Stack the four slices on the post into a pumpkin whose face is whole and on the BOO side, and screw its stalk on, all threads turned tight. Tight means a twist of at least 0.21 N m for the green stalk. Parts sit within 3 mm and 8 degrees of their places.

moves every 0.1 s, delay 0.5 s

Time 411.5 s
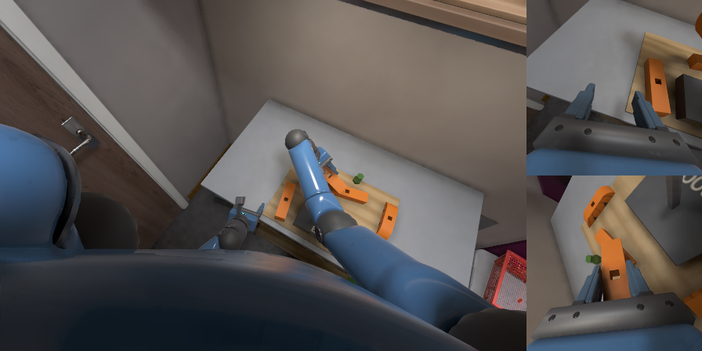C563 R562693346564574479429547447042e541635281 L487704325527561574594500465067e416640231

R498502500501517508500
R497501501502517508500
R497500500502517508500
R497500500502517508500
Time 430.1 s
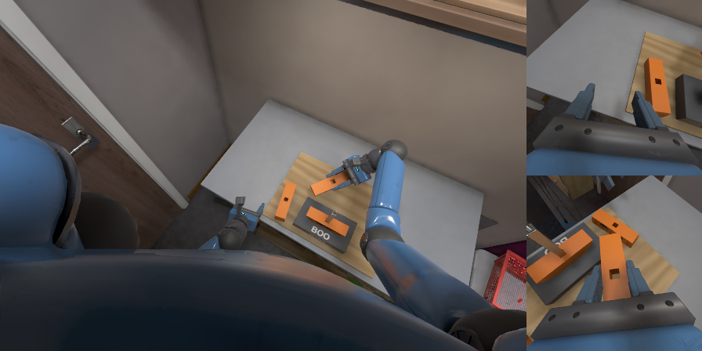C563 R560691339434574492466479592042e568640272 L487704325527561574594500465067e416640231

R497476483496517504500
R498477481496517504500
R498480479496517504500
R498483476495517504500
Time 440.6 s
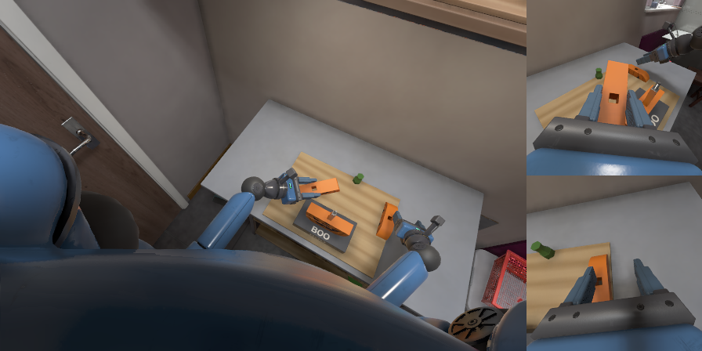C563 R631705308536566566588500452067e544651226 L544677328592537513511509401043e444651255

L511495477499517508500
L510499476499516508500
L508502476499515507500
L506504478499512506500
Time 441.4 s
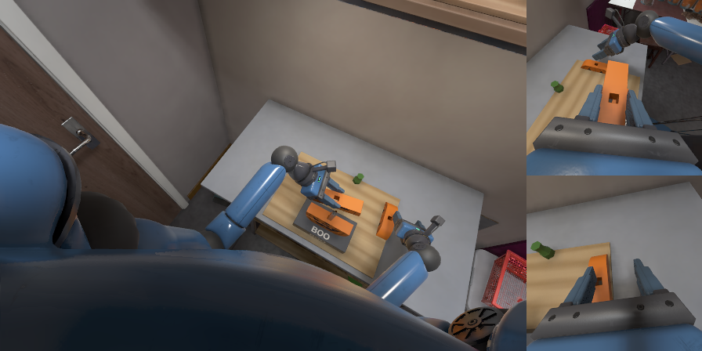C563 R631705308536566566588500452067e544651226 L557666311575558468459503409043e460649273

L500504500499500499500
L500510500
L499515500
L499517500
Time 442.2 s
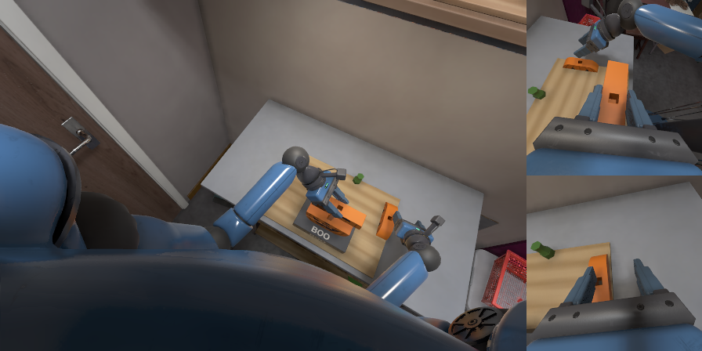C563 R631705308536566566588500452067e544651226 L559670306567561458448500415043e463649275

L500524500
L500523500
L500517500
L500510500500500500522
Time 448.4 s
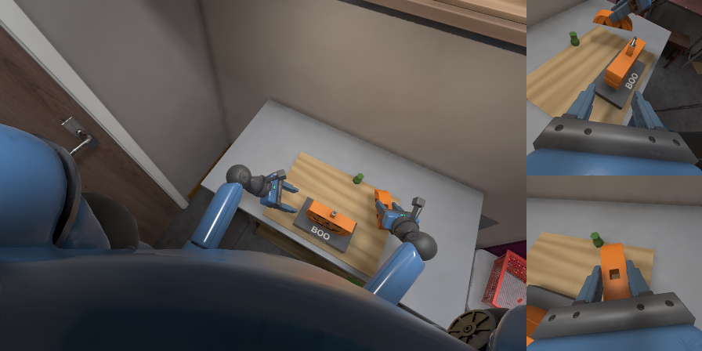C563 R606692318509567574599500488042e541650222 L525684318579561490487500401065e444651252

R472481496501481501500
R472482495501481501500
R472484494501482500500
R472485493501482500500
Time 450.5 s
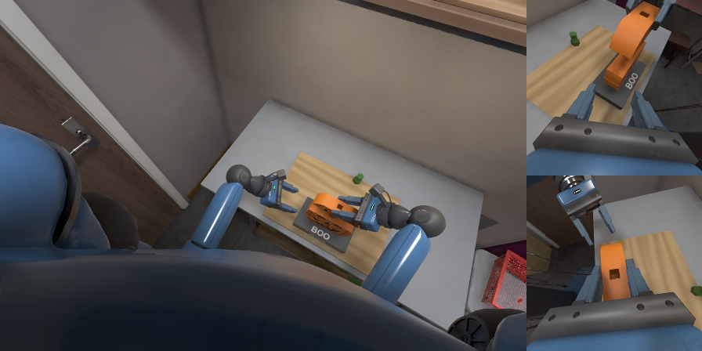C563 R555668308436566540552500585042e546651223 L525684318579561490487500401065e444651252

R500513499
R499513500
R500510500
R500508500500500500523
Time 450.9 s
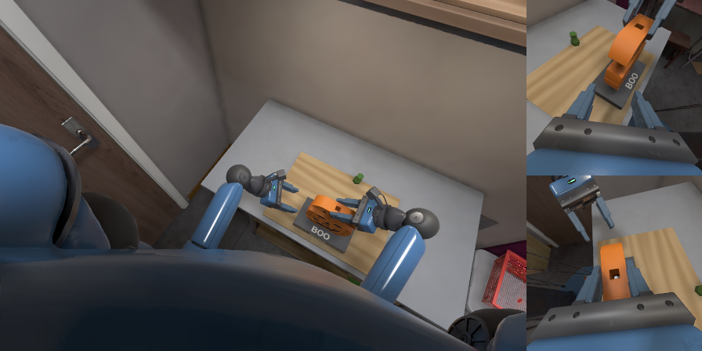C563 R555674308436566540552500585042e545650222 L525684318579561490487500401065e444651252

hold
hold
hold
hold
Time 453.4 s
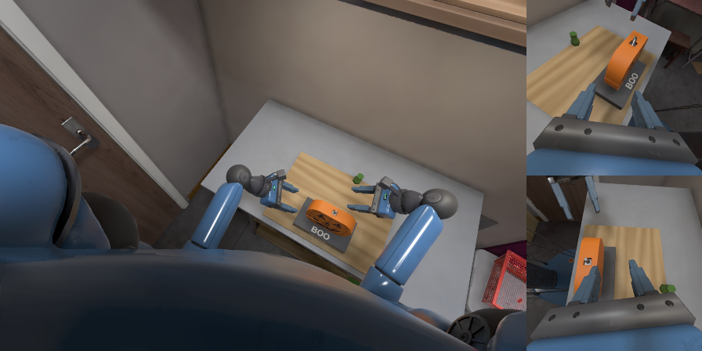C563 R570673318442574534533483593051e556651237 L525684318579561490488500401065e444651252

R513517516500485489500
R513518516500485489500
R513518516501485489500
R514518516501485489500
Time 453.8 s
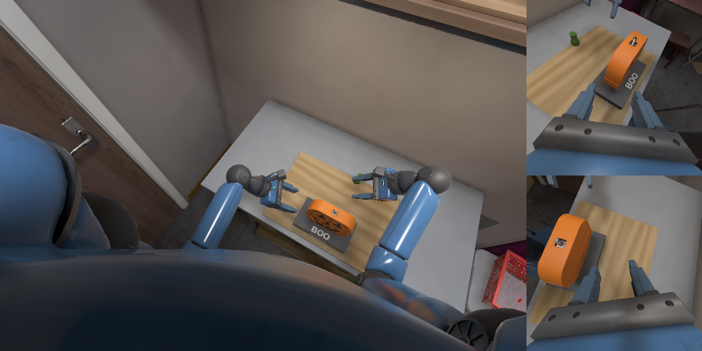C563 R576678329449582525508475597051e563648249 L525684318579561490488500401065e444651252

R514517516500485489500
R514517517500485489500
R514517517500485489500
R514516516500485489500
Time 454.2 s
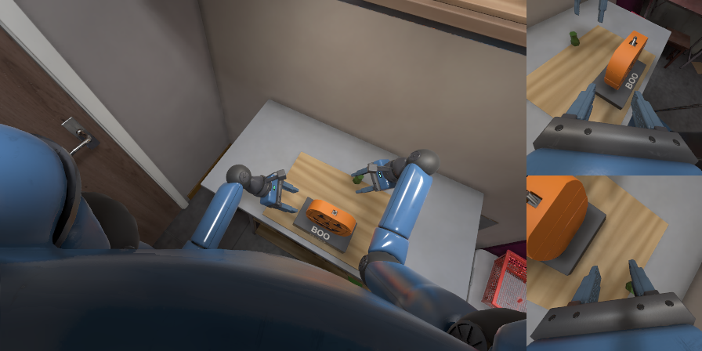C563 R582686336459590514480476595051e567645259 L525684318579561490488500401065e444651252

R514516515501485489500
R514516515501485489500
R514516515500485489500
R513514514500485489500
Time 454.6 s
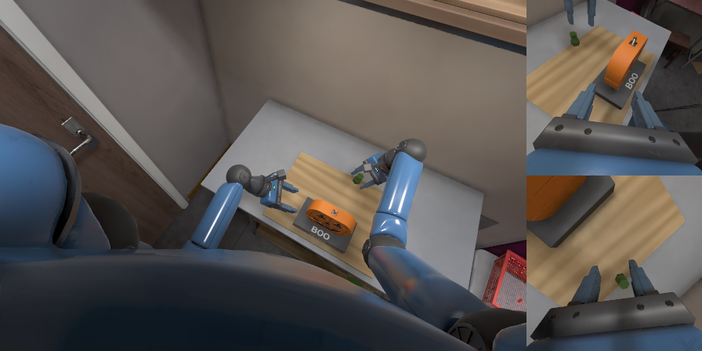C563 R588694344472596506455481587051e570641269 L525684318579561490488500401065e444651252

R512512512500487491500
R507506507500493495500
R502501502501498498500
hold
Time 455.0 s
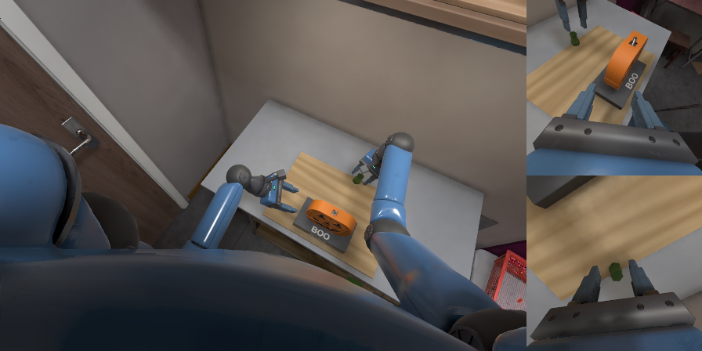C563 R595702351487599501433491574051e571636277 L525684318579561490488500401065e444651252

hold
R500509500
R500519500
R500524501
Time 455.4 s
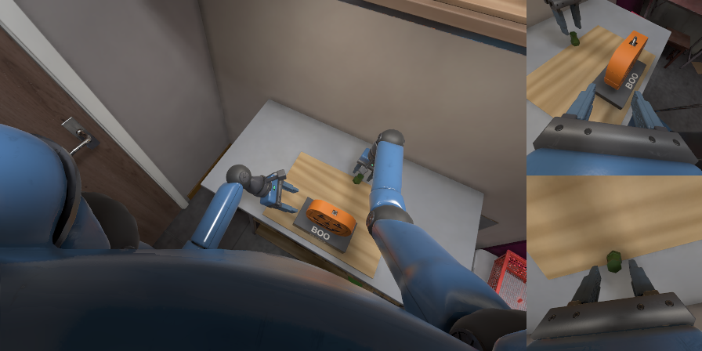C563 R600707356500600499420500560051e572632283 L525684318579561490488500401065e444651252

R500525501500500500468
R500520500
R499513499
R499506499
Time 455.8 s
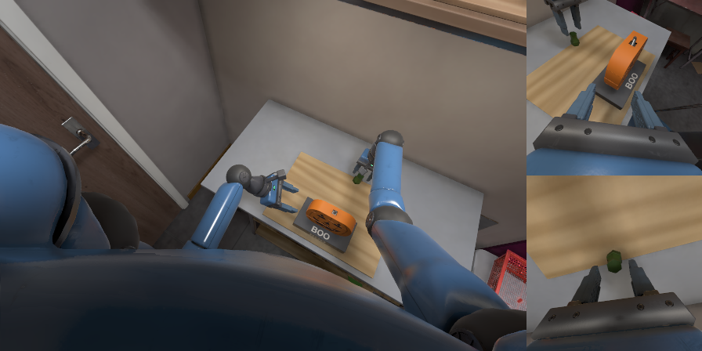C563 R600709356500600500420500560051e572632283 L525684318579561490487500401065e444651253

R500501500
hold
R500500500500500500490
R500500500500500500490
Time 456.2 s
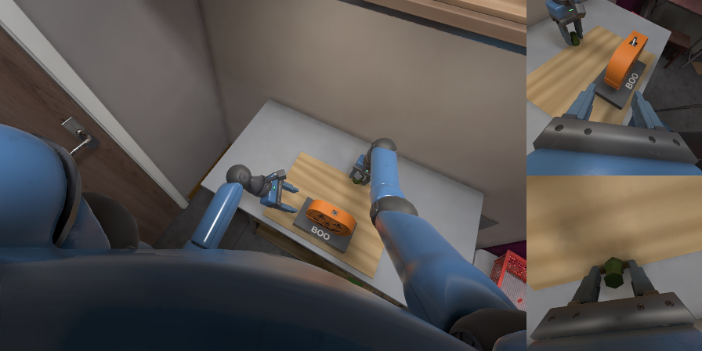C563 R600719356500600500420500560051e573628288 L525684318579561490488500401065e444651252

hold
hold
hold
hold
hold
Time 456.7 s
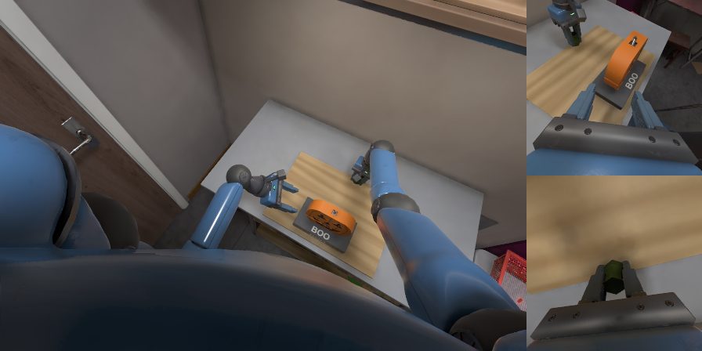C563 R600721356500600500420500560030e574626289 L525684318579561490487500401065e444651252

hold
R500498500e500498500 L500497500
R500491500e500491500 L500491500e500492501
R500483500e500484500 L500483500e500484501
R500477500e499482497 L500477500e500480501
R500475499e498484496 L500475499e500480501
R500477499e499483498 L500478499e500480500
R500480500e500481499 L500481499e500480500
R500482500e500480501 L500483500e500481500
R500487500e502476505 L500487500e500481500
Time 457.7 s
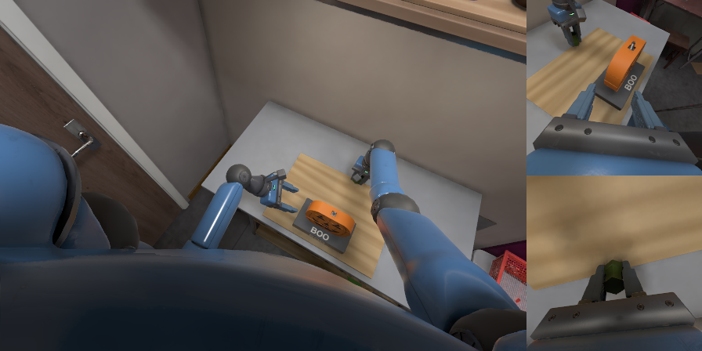C563 R600721356500600500420500560030e574627289 L525683318579561490487500401065e444651252

Re502484505 Le500489500
hold
hold
hold
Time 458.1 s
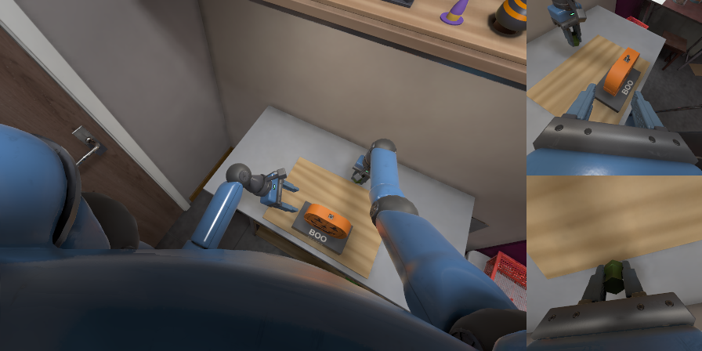C563 R600719356500600500420500560030e573628288 L525682318579561490487500401065e444651253

hold
R492494494500494500500
R484487487499488500500
R479482480499484500500
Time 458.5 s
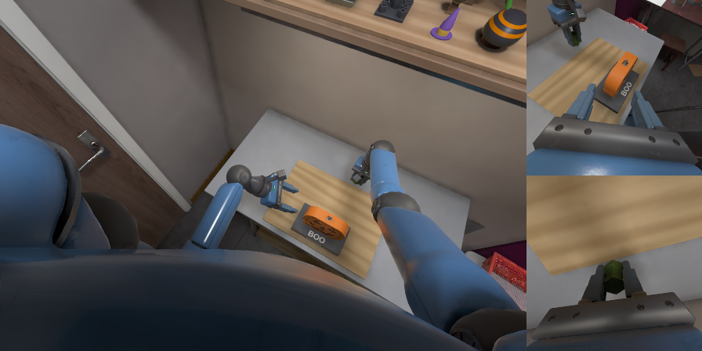C563 R600721356500600500420500560030e574626289 L525684318579561490487500401065e444651252

R476478476499482501500
R474477473499481501500
R474476471499481500500
R474475470499481500500
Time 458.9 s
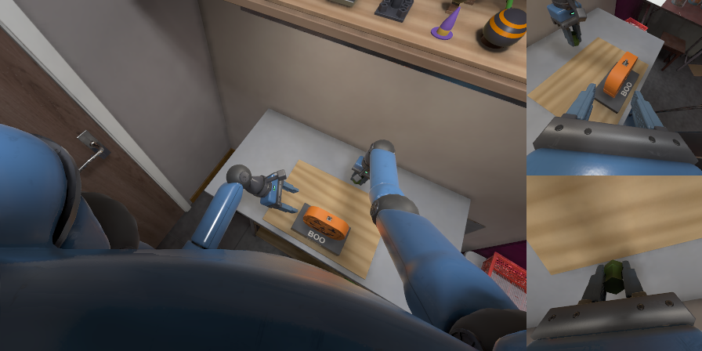C563 R598720355500600500418500557030e572629286 L525684318579561490487499401065e444651252

R473475469500482501500
R472475467500481501500
R473476466500481500500
R472479466500481500500
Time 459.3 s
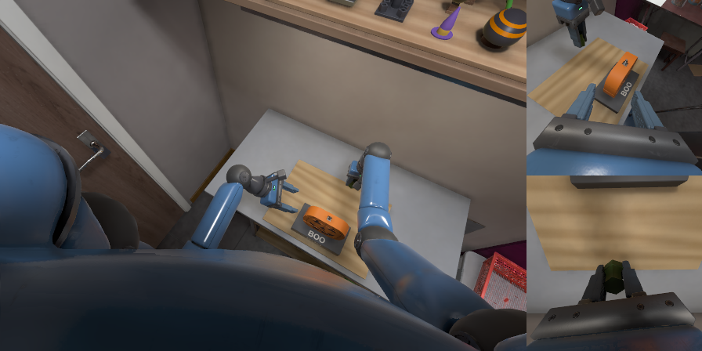C563 R588711345500600499406500534030e564641271 L525684318579561490487500401065e444651253

R472483465500481500500
R473487464500482501500
R474491465500483501500
R478495471500485500500
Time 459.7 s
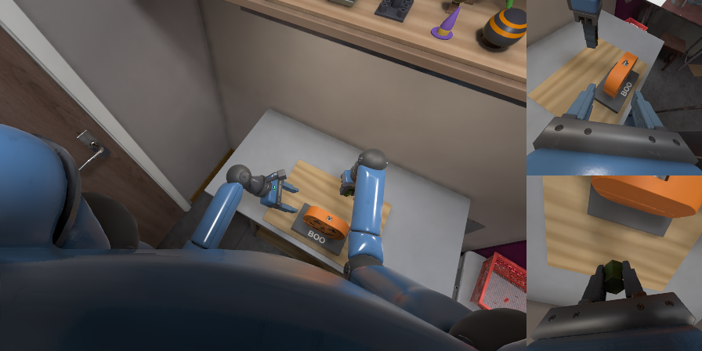C563 R576700332500600499400500506030e557648254 L525684318579561490487500401065e444651252

R484499478500485500500
R492500488500472501500
R498500497500456500500
R500500501499449500500
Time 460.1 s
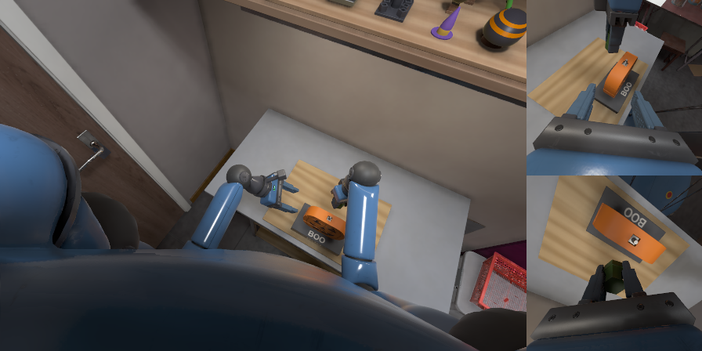C563 R564692316500600500403500477030e553651239 L525684318579561490487500401065e444651252

R500500501499447500500
R500500500500447500500
R500500499501447500500
R500499499501447499500
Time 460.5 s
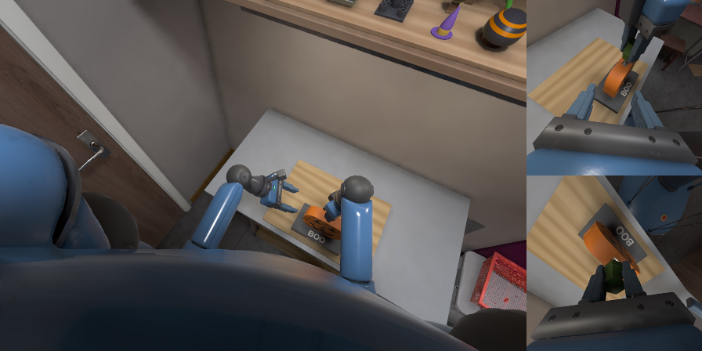C563 R557691307500600501415500448030e551651229 L525684318579561490487500401065e444651253

R500499500500447499500
R500500500500447500500
R500500500500447500500
R500500500500446500500
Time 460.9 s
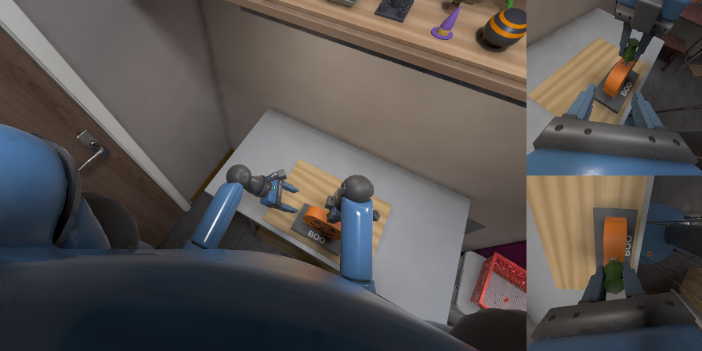C563 R557691307500600500478500402030e551651229 L525684318579561490488500401065e444651252

R500499500500450500500
R500499500500470500500
R500500500500490500500
hold
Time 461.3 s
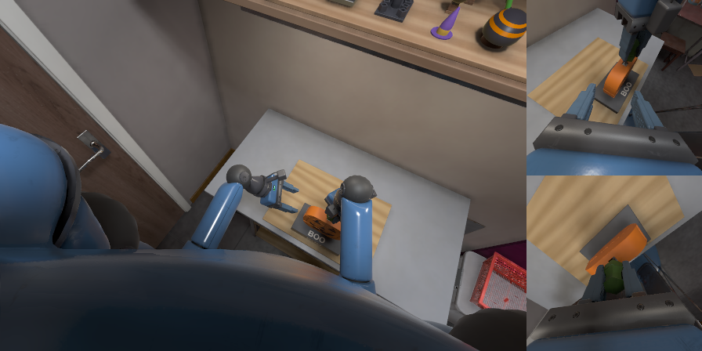C563 R557691307500600500556500417030e551651229 L525684318579561490487500401065e444651252

hold
R500504501
R500508501
R500507500
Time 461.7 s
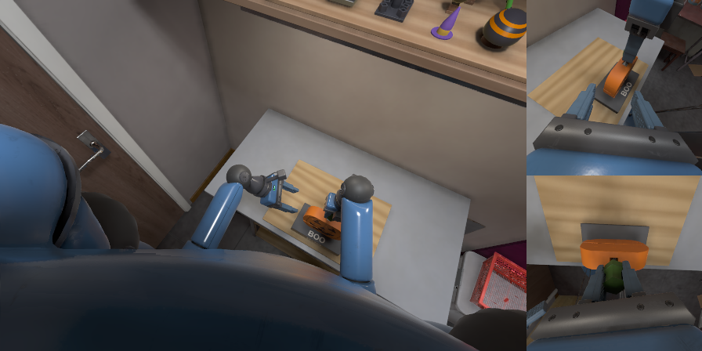C563 R557691307500600500596500470030e551651229 L525684318579561490487500401065e444651252

R500505500
R500504500
R500504500
hold
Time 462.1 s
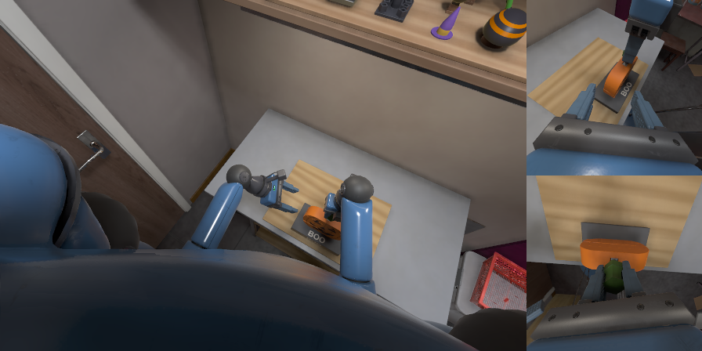C563 R557692307500600500596500472030e551651229 L525684318579561490487500401065e444651252

hold
hold
R500502500 L500506501500502500500
R500504500 L501514502500505499500
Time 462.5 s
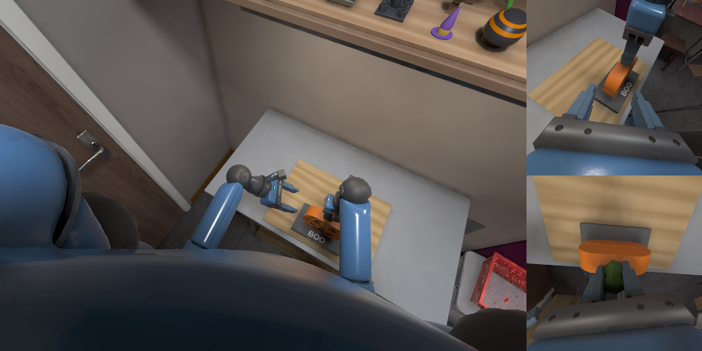C563 R557694307500600500596500472030e551651229 L525684318579561490487500401065e444651252

R500504500 L503521504499507498500
R500503500500503500500 L504527505499509498500
R500502500499522500500 L505531504500510499500
R500502500499541500500 L506532503500511499500
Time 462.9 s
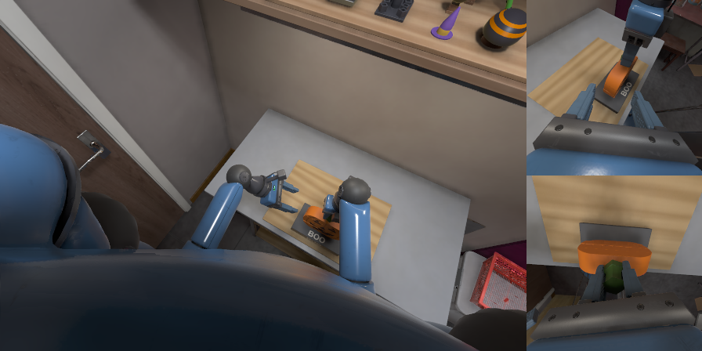C563 R557695307500600500596500472030e551651229 L525684318579561489487500401065e444651252

R500502500500549500500 L508532502499511499500
R500502500500551500500 L510531502500510499500
R500502499500552500500 L512529500500510500500
R500502499500552500500 L512526499500510500500
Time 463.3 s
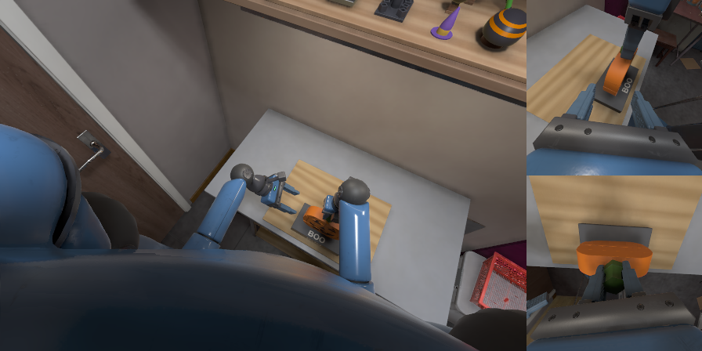C563 R557697307500600500594500465030e551651228 L527695320578559479475499403065e447651259

R500502499500552500500 L513524498501509500500
R500502499500551500500 L513521496501507501500
R500502500500551500500 L515515493500504501500
R499502500500552500500 L515510491
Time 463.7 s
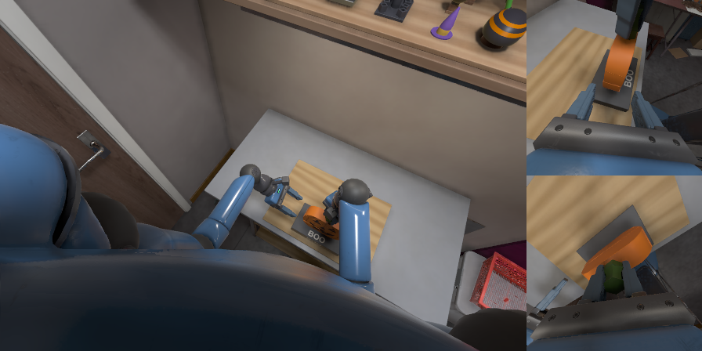C563 R557697307500600500545500411030e551651229 L531709321575557466459500409065e453650271

R499502500500552500500 L512506492
R499502500500551500500 L509504495501500500500
R499502500500551500500 L504502498
R499502500500552500500 L501500499
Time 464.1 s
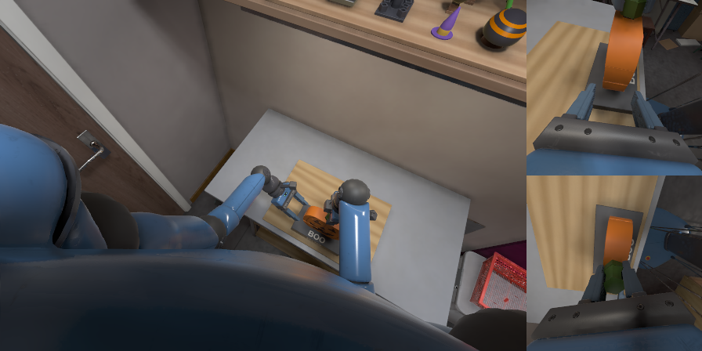C563 R557697307500600500469500405030e551651228 L537719319570557457448500415065e460647282

R499502500500552500500
R499502500500551500500
R499502500500551500500
R499502500500552500500
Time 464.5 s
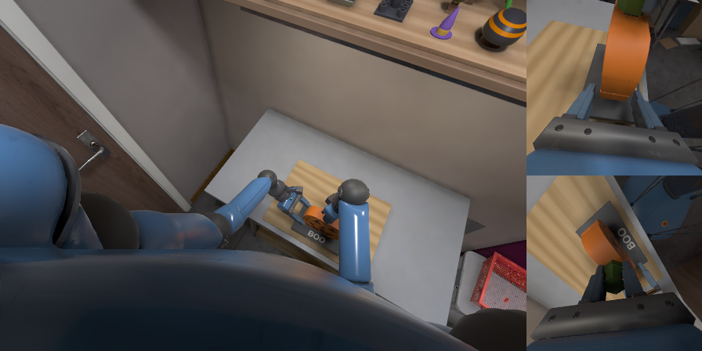C563 R557697307500600500411500455030e551651228 L542722316570558457448500415065e463647284

R499502500500552500500
R499502500500551500500
R499502500500551500500
R499502500500552500500
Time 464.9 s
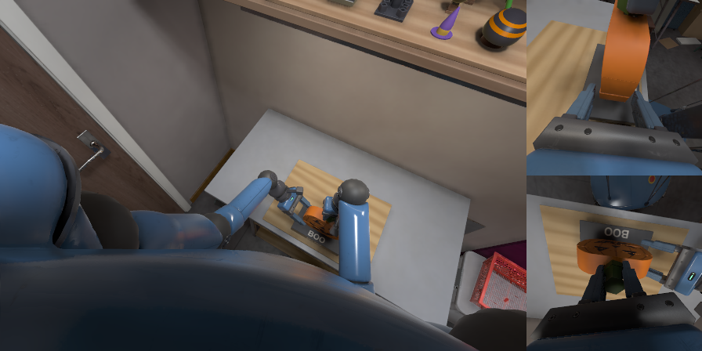C563 R557697307500600500405500531030e551651228 L542722316570558457448500415065e463647284

R500502500500552500500
R500502500500551500500
R500502500500551500500
R500502500500552500500
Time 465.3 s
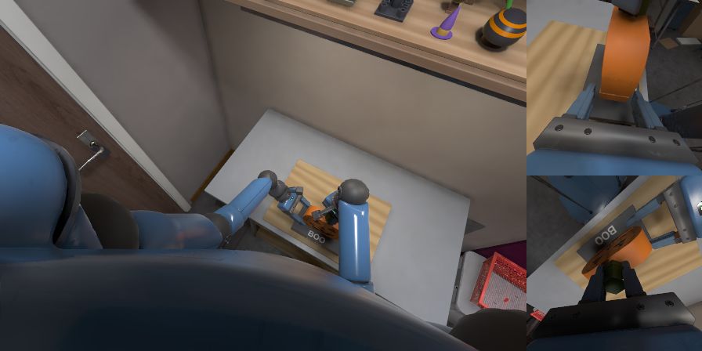C563 R557697307500600500455500589030e551651228 L542722316570558457448500415065e463647284

R500502500500552500500
R500502500500552500500
R500502500500551500500
R500502500500548500500
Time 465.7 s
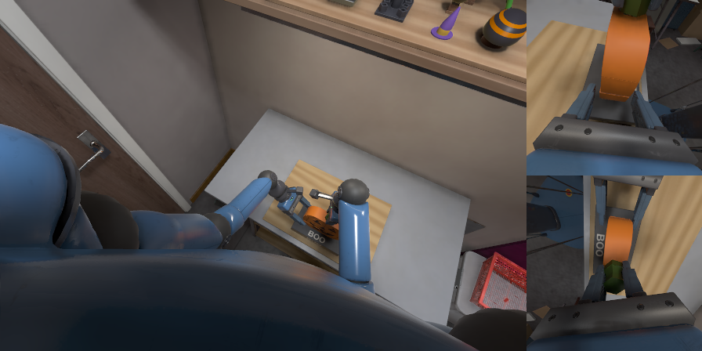C563 R557697307500600500531500595030e551651228 L542722316570558457448500415065e463647284

R500502500500530500500
hold
R500502500500502500500
hold
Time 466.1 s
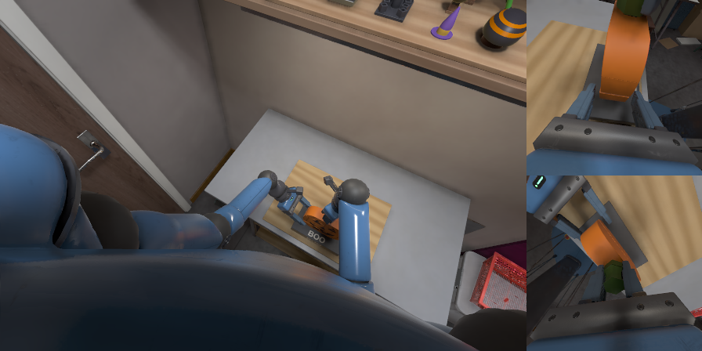C563 R557697307500600500590500544030e551651229 L542722316570558457448500415065e463647284

R500502500500500500514
hold
hold
hold
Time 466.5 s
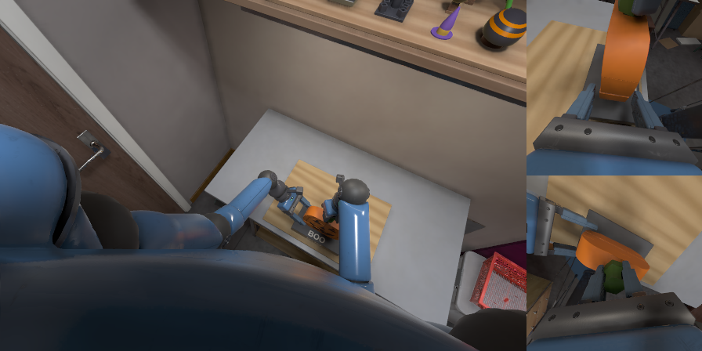C563 R557697307500600500599500510030e551651229 L542722316570558457448500415065e463647284

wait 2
R500500500500497500500 L500500500500500500494
R499500499500478500500
R499499499500458500500
R500499500500449500500
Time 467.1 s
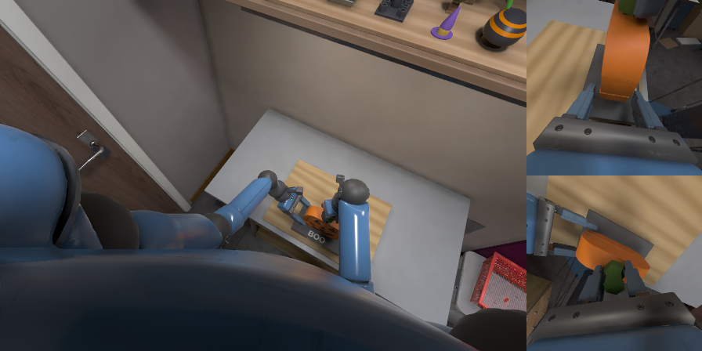C563 R557697307500600500600500510044e551651228 L542722316570558457448500415065e463647284

R500500500500448500500 L500500500500500500494
R500500500500448500500
R500499500500448500500 L500500500500500500494
R500499500500448500500
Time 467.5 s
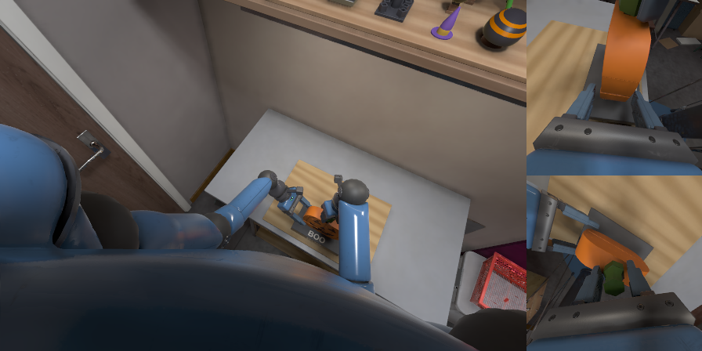C563 R557698307500600500597500524044e551651228 L542722316570558457448500415065e463647284

R500500499500447500500 L500499500500500500494
R500500499500448500500
R500499500500448500500 L500500499500500500494
R500499500500448500500
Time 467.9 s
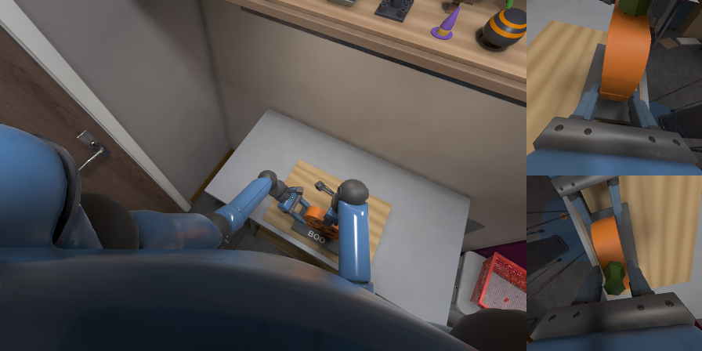C563 R557697307500600500551500586044e551651228 L542722316570558457448500415053e463647284

R500500500500448500500
R500500499500448500500
R500499499500448500500
R500499500500448500500
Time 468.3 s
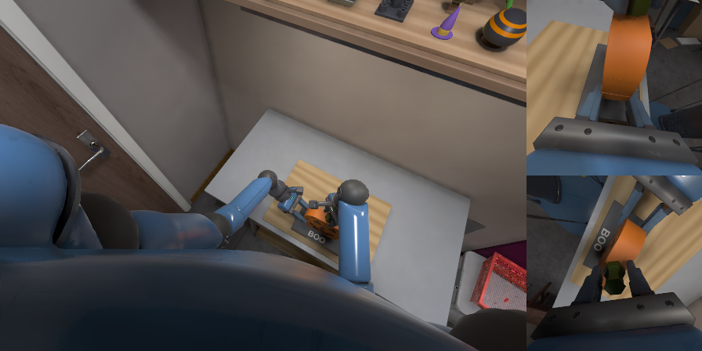C563 R557697307500600500473500596044e551651228 L542722316570558457448500415043e463647284

R500500500500448500500
R500500500500448500500
R500499500500448500500
R500499500500447500500
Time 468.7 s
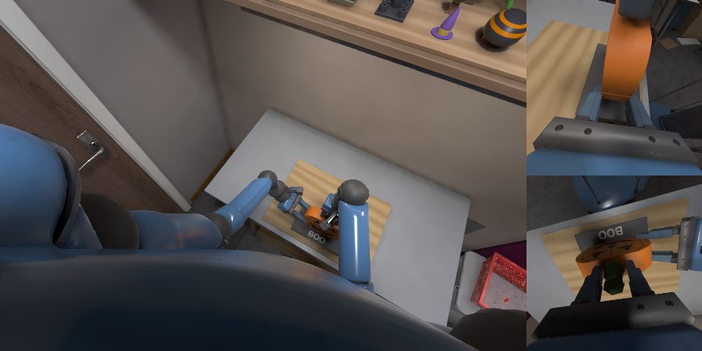C563 R557697307500600500412500547044e551651228 L542722316570557457448500415043e463647284

R500500500500448500500
R500500500500448500500
R500499500500448500500
R500499499500448500500
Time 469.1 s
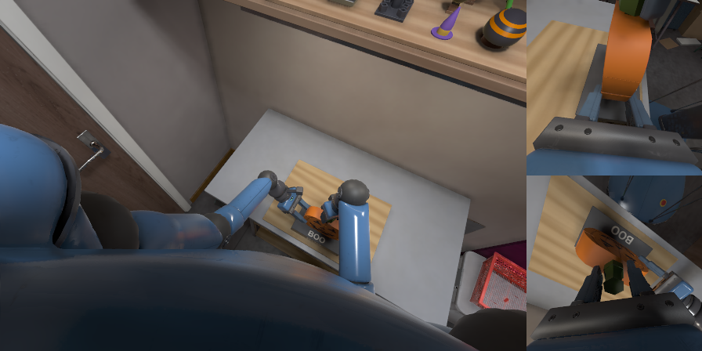C563 R557697307500600500405500469044e551651228 L542722316570557457448500415043e463647284

R500500499501448500494
R500500500501448500500
R500499500500451500500
R500499500500470500500
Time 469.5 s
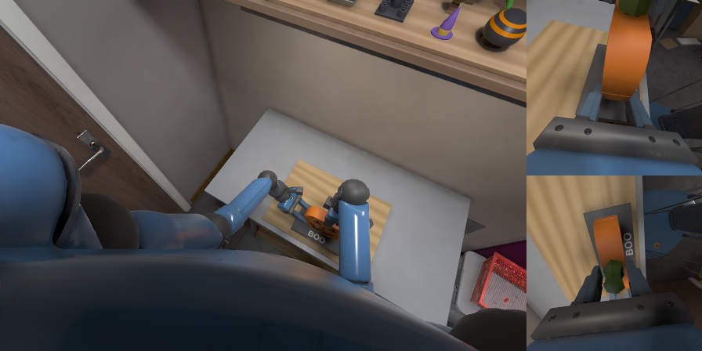C563 R557697307500600500456500410044e551651228 L542722316570557457448500415043e463647284

R500500500500490500494
hold
R500500500500500500494
hold
